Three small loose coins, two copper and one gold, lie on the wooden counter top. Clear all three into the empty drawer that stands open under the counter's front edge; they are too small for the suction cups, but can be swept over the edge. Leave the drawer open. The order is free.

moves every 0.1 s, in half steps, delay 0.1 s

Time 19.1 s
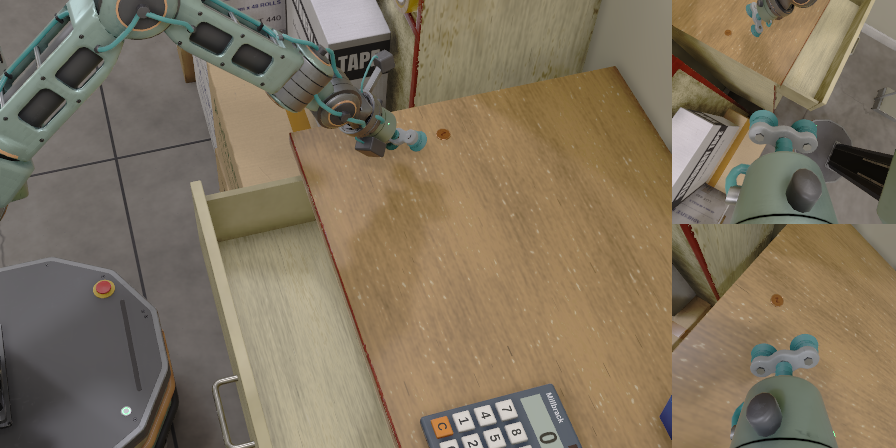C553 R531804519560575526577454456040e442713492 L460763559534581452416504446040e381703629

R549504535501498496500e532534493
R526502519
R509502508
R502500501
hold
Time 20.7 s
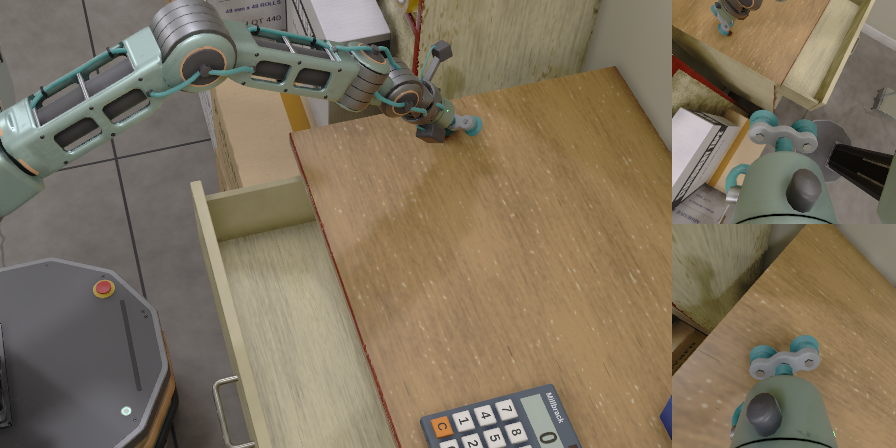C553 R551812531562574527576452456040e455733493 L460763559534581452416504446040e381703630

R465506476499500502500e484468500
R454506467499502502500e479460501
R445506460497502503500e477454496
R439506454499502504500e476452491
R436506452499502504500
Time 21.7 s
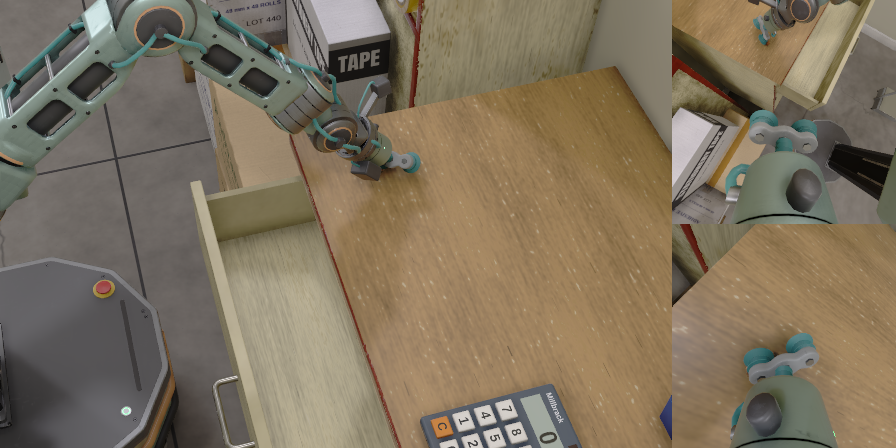C553 R522813510559577523577455455040e443710487 L460763559534581452416504446040e381703630

R434504451498504506500e475470490
R436504452e479472488
R444504458497502503500
R453506466
R463504472
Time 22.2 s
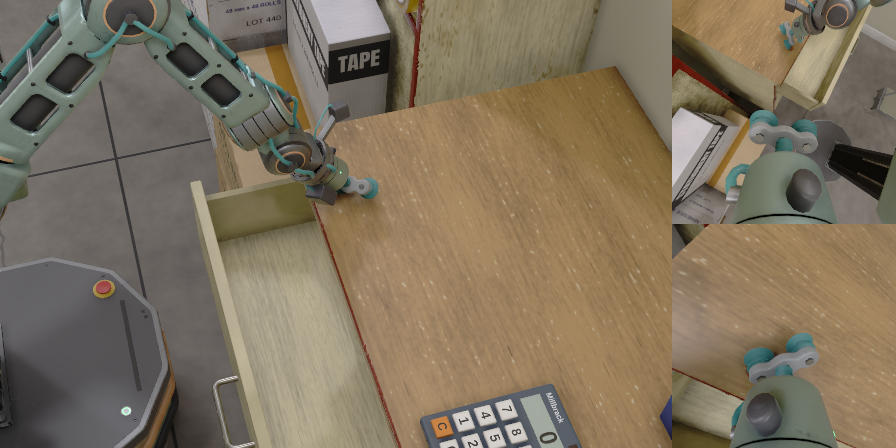C553 R507813498557579521577457453040e438703484 L460763559534581452416504446040e381703630

R470502477500500503500
R471502479499502504500
R471504479
R473502480
R476500482
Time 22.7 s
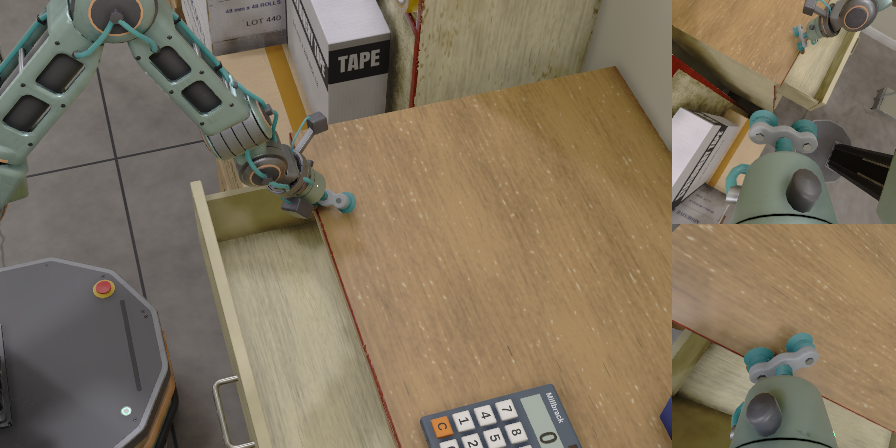C553 R499814492555581520577459452040e436700480 L460763559534581452416504446040e381703630

R483498489
hold
hold
hold
R496480499
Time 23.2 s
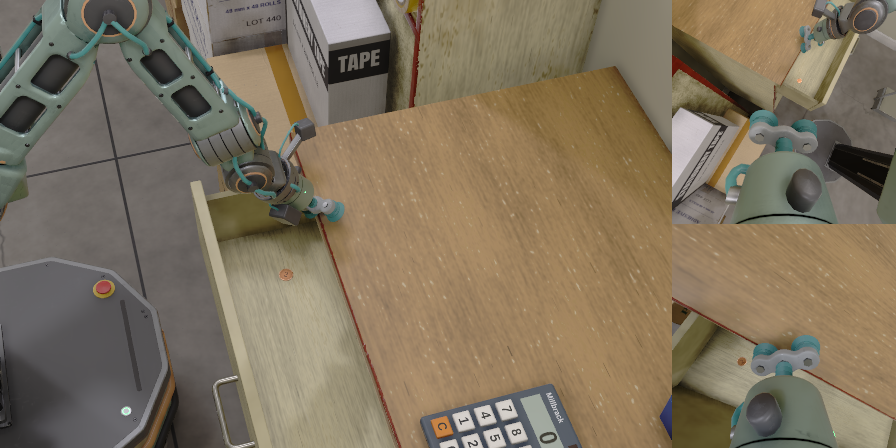C553 R496813490556581520577458452040e435699479 L460763559534581452416504446040e381703630

R490454497
R481432495
R474420494
R467416493e414450491
R465418492
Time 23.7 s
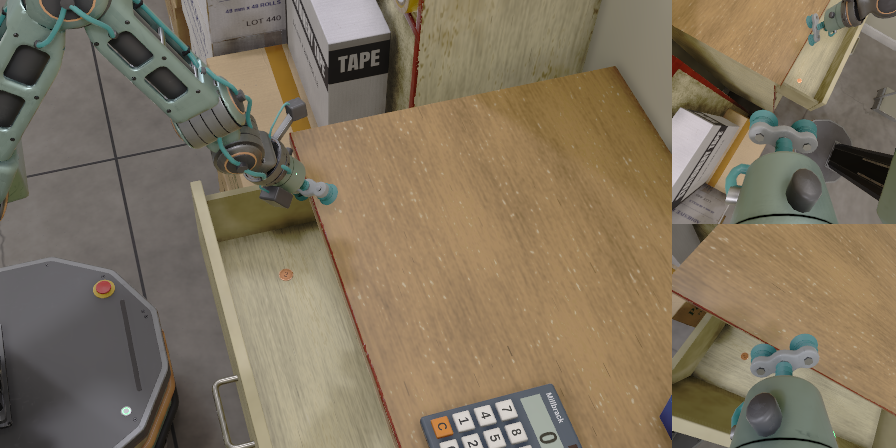C553 R492800489556581520577458452040e423690476 L460763559534581452416504446040e381703630

R470434493
R477456494
R490478497
hold
hold
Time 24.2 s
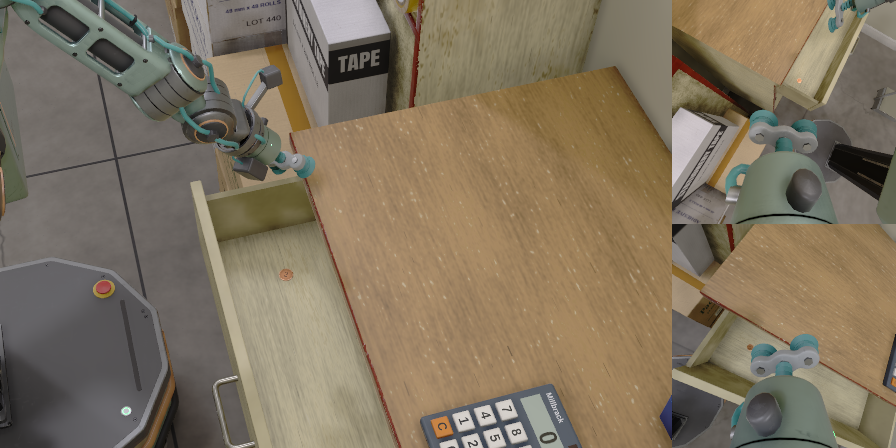C553 R485785487556581520577458452040e406682474 L460763559534581452416504446040e381703630

hold
hold
hold
hold
hold
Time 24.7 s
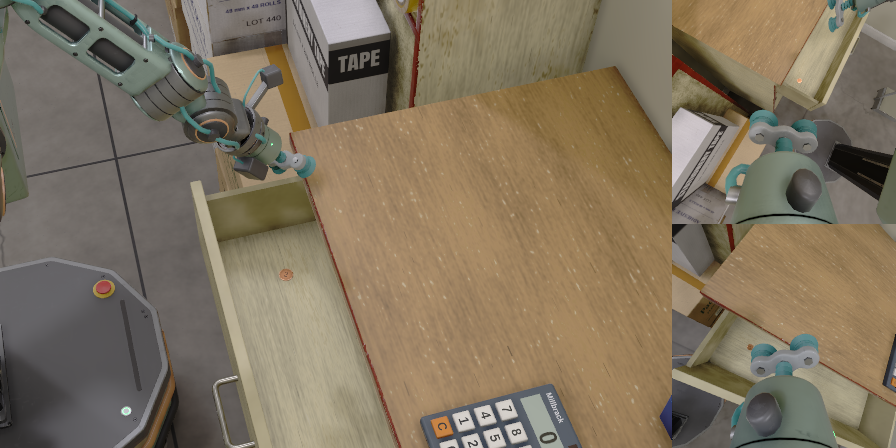C553 R485785487556581520577458452040e406682474 L460763559534581452416504446040e381703629

hold
hold
hold
hold
hold
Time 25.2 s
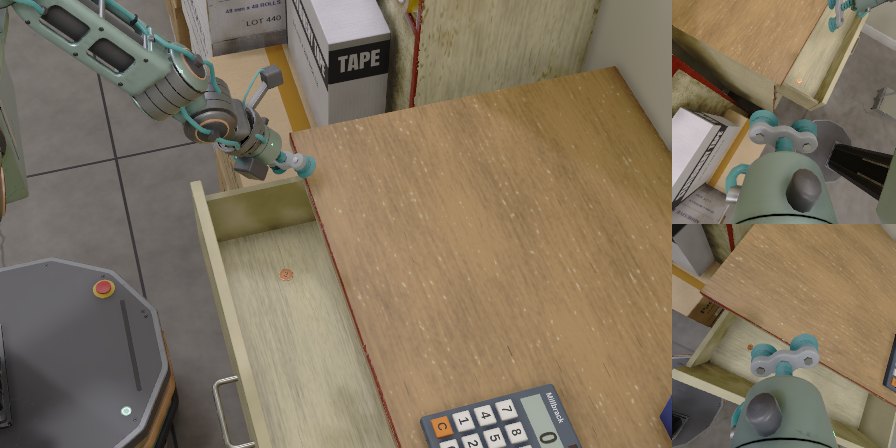C553 R485785487556581520577458452040e406682474 L460763559534581452416504446040e381703629

hold
hold
hold
hold
hold
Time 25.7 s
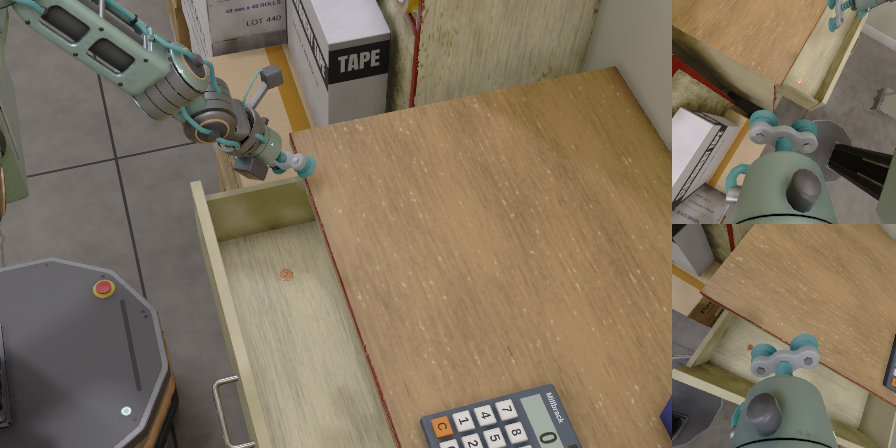C553 R485785487556581520577458452040e406682474 L460763559534581452416504446040e381703629

done
